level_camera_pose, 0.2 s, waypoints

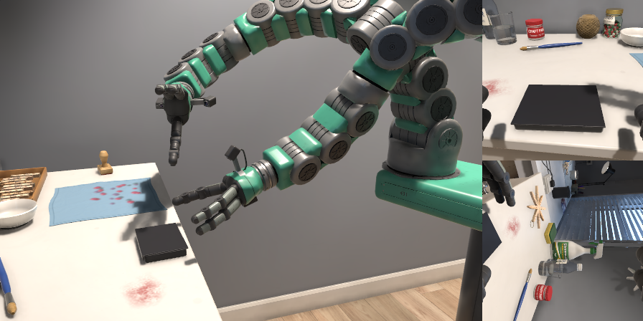R -139 164 793, 0 23 -97, 0 -97 -23, 126, tips 0 -75 146, 12 74 147, -12 74 147. L -98 312 719, -87 29 -40, -39 9 92, 126, tips 0 75 145, 12 -74 147, -12 -74 147. Camera 369, 0 28 96, 100 1 0
R465541448500523403500403477126t500500500i500500500m500500500 L475578430413529460461509592126t500500500i500500500m500500500

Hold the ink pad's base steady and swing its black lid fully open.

R466542447
